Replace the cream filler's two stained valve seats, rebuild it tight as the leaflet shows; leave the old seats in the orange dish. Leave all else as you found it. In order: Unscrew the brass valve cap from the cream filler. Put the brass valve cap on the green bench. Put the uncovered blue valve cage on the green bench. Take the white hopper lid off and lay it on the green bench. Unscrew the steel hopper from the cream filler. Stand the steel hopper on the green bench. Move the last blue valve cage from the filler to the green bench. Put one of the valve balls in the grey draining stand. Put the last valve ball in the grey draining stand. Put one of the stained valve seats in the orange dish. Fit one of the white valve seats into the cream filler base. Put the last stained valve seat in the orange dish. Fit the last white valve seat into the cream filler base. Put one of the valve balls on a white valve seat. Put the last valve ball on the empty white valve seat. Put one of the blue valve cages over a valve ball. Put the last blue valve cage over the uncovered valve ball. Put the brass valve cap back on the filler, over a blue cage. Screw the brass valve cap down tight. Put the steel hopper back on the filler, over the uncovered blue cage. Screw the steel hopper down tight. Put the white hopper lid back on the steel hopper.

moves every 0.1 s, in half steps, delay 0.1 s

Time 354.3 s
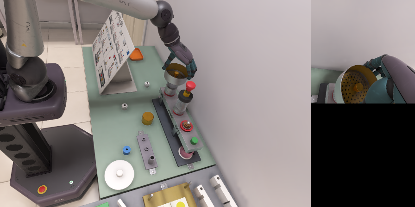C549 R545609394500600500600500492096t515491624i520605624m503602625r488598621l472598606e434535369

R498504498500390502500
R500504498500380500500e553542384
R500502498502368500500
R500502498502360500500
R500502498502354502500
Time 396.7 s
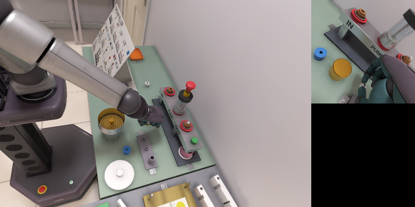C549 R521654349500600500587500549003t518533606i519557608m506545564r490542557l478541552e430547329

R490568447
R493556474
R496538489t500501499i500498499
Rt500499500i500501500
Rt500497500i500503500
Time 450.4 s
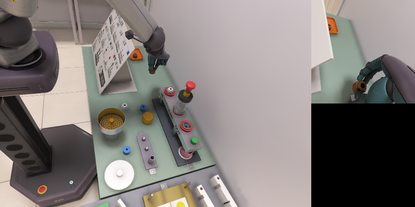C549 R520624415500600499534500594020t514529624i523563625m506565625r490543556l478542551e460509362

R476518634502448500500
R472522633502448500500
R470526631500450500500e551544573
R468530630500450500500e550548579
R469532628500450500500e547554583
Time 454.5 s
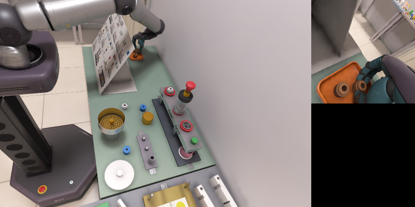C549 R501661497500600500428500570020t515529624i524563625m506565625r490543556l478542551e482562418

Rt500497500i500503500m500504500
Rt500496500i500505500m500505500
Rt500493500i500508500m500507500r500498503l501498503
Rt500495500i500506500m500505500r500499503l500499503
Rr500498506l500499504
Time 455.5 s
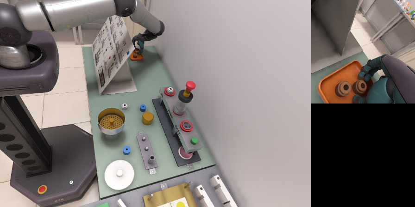C549 R501662497500600500428500569037t515521624i524573625m506573625r490539564l479538558e482563419

R499458496r500501501
R502428480500506498500r500501501l500501501
R506408460500514498500
R513406425500522500500
R516414395500526500500
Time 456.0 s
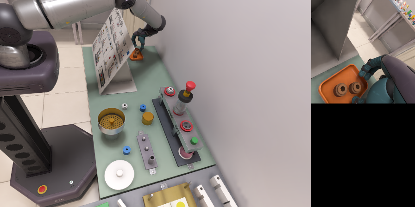C549 R502650493501600500432500573044t515518624i524576625m506576625r490540566l479539559e481551413

R521428374500528500500e496394397
R521436363500528500500e488400394
R520442357500528500500e482408393
R518446355500528500500e478418392
R518448353500530502500e472424395
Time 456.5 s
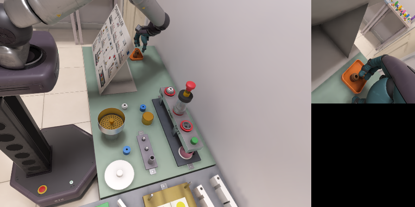C549 R506637468501600500446500584044t515518624i524576625m506576625r490540566l479539559e479532392

R517452352500528502500
R515454352500528502500
R513456350500528500500
R511458349500528500500
R511462349500530500500
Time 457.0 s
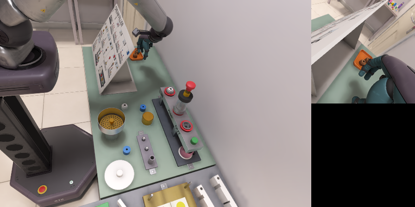C549 R509629439500600500463500593044t515518624i524576625m506577625r490540566l479539559e472519372

R509464351500530500500
R505466350500530500500
R499464349500528502500e434456440
R491464349498528502500e431458448
R477462355498528502500e423456456
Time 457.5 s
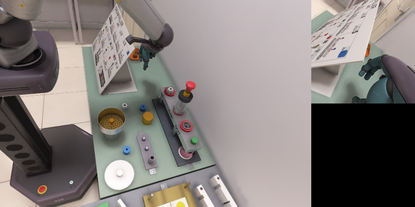C549 R510622411500600501482499598044t515518624i524576625m506576625r490540566l479539559e460510358

R462464362498528500500e416454461
R436464378500528500500e405450473
R418466396500526500500
R416470420500522500500
R428478441500518500500
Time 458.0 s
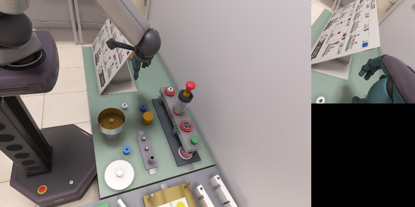C549 R500615388501600500500500600044t515518624i524576625m506576625r490540566l479539559e442501353

R452486464
hold
hold
hold
hold
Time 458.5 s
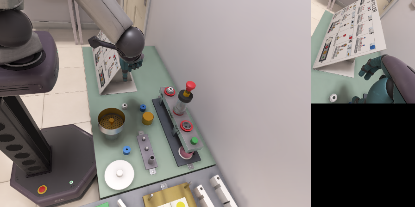C549 R494614384500600500505500600044t515518624i524576625m506576625r490540566l479539559e436498354

hold
R498506500e500508502
R498518500e500518502
R498534500e500534502
R498548500e502548498
R498562500e507558495
R498566500e507562495
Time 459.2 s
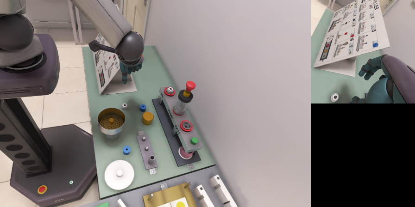C549 R494619384500600500505500600044t515518624i524576625m506576625r490540566l479539559e436504354

R498564500e505562497
R498560500e502560498
R498558500e502558500
R498556500e500558500
R498556500e500558500
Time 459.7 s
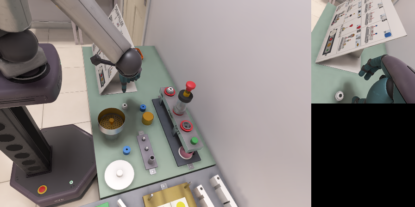C549 R494631384500600500505500600044t515518624i524576625m506577625r490540566l479539559e437516353

R498556500e500558500
R498556500e500558500
R498558500e502558500
R498556500e500558500
R498556500e500558500
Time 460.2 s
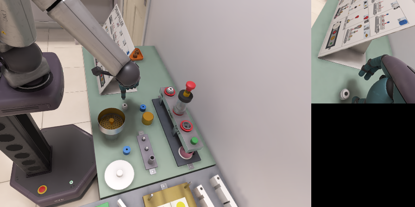C549 R494642384500600500505500600044t515518624i524576625m506576625r490540566l479539559e437527353

R498554500e498558502
R498552500e495556503
R500544500e491554506
R500530500e493538505
hold
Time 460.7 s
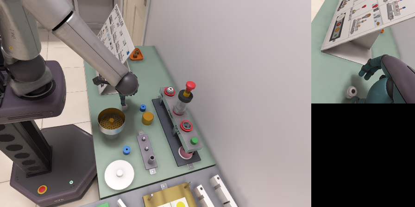C549 R494652384500600500505500600044t515518624i524576625m506576625r490540566l479539559e436537354

hold
hold
hold
R500512498
R503524496
R503536496
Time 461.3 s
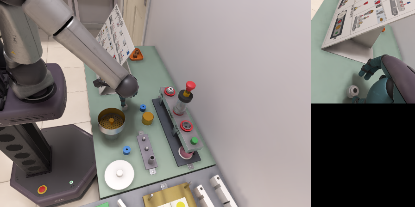C549 R494654384501600500505500600044t515518624i524576625m506576625r490540566l479539559e437538354

R502542498
R500544498
R498540500t500506500i500495500m500494500
R498528500t500512500i500488500m500488500
R498516500m500488500
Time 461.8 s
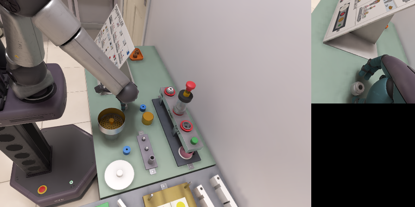C549 R494662383500600500505500600039t515520624i524574625m506574625r490540566l479539559e443542350

Rt500510500i500488500m500488500
Ri500495500m500497500
Rt500499500i499500500
Rt500508498i499498499m500495498r500500499l500500499
Rt501516495i499494498m500491496r500500497l500500497
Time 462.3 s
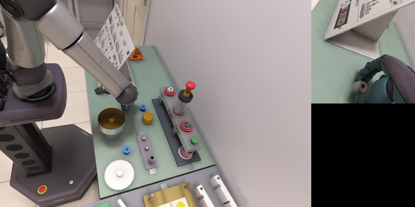C549 R494663383501600500505500600023t515527625i524564626m506565626r490540566l479539559e443542350

Rt502522493i499491497m500489495l501500497
R500496500r500500497
R502480498500504502500t501521493i498490497m499488496r500500497l501501498
R510460492500508500500l500500498
R532442474500518500500r500500497l500500498
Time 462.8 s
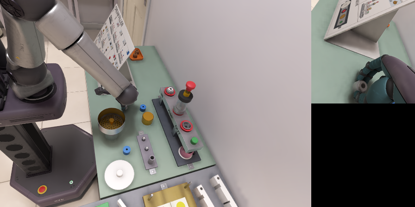C549 R495662383500600500505500600019t516529624i524563625m506564626r490540562l479540556e442541350

R558430452500528500500r500500497l500500498
R580428432500536500500
R595430421500540500500r500501497l500501498
R600434414500542500500
R601436410500542500500
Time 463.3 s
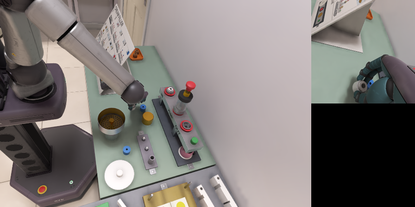C549 R507650373500600500525500597019t516529624i524563625m505564626r490541558l479540553e439540351

R600436407500544500500r499501499l500501499
R598436405500544500500
R598438405500544500500
R600438407498542500500t500520493r500502499
R608440417498542498500
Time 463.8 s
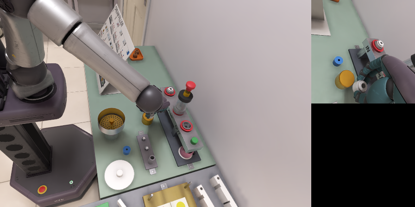C549 R527638355499600501551500586019t516529624i524563625m505564626r490542556l478542551e443542349

R615442433498542498500
R625448463500542498500
R628456490500542500500
R613480514500538500500
R591504526498532498500
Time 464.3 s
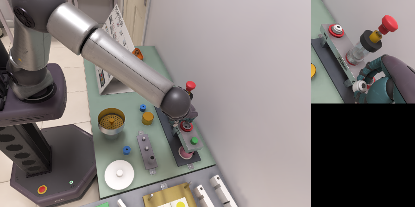C549 R550628346499600501573500569019t516529624i524563625m505564626r490543556l478542551e454548349

R557524523498524498500
R530534514
R511528506
hold
hold
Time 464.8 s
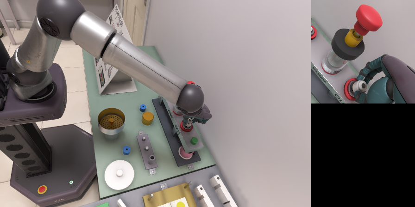C549 R559632349500600500581500559019t516529624i524563625m505564626r490543556l478542551e459551350

hold
Rt499520494m500488495
hold
Rt500524492i498488496m500486494
R498502500t502532487i498485495m500482492
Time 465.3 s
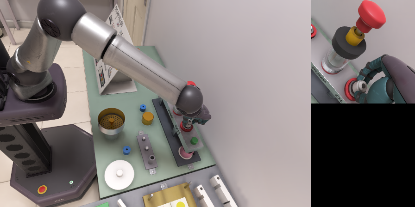C549 R560633349500600500581500559019t514529624i523562625m505564626r490543556l478542551e459551350

R498508500t503533486i498484494m500482491
R498512500t503534486i498483494m500481491
R498514500i497484494
R498512502
R498512502t503527490i497488496m499485493
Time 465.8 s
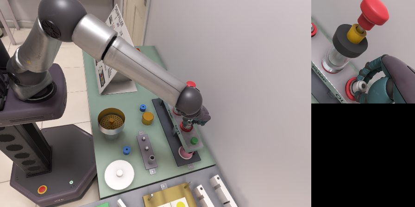C549 R560635349500600500581500559019t514529624i524561625m507564626r490543556l478542551e459552350

Rt501510498i500496499m499495498
R498508500t500499500i501501500m500501500
Rt500497500i501503500m500503500
Rt500496500i500505500m500505501
Rt500495499i499508500m500507500r500498504l500499501
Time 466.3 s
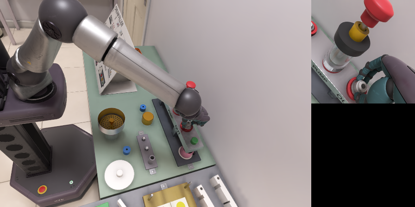C549 R560636349500600500581500559023t514526624i525564625m507565625r490543556l478542551e459552350

Rt501497500i499506500m500508501r500499503l501498505
Rt501499500i499503500r500498507l500499504
R498498500r500500504l500499503
R498486500m500499499r500500504l500500502
R498476500t500506500i500496500m500493499r500499504l501499504
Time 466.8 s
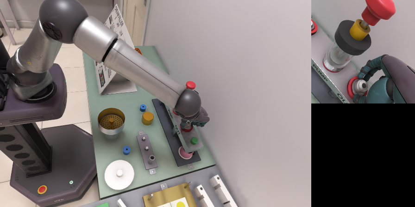C549 R560636349500600500581500559034t515523624i524570625m507573626r490541562l478540556e459552350

R498470500m500489499
R498472502i500496500m500493500
R498478502t500504500i500496500m500496500
Rt500504500i500496500m500497500
R498498500t500504500i500496500m500498500
